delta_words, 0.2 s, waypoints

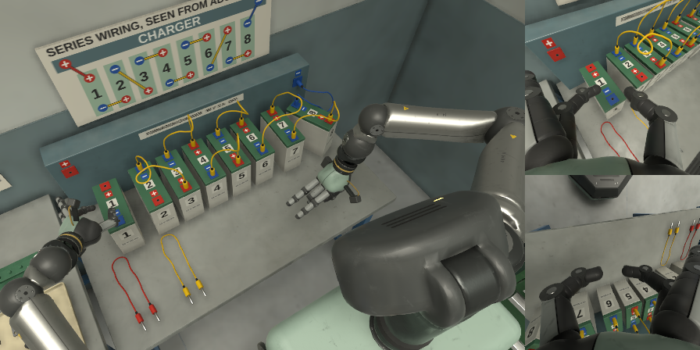R 185 932 556, -28 94 -17, -81 -33 -49, 25, tips 0 -22 129, 23 102 129, 0 20 131, -23 100 131. L -404 882 493, 6 52 85, 99 6 -11, 34, tips 0 27 144, 23 -103 129, 0 -25 146, -23 -101 131. Base. Camera 1918, 2 82 57, 100 -2 0

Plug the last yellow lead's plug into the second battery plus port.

R left 1 open 1t500500500i500500500m500500500r500503497 L left 1 down 1 tipaway 0 close 1t500500500i500500500m500500500r500498498 B513528500
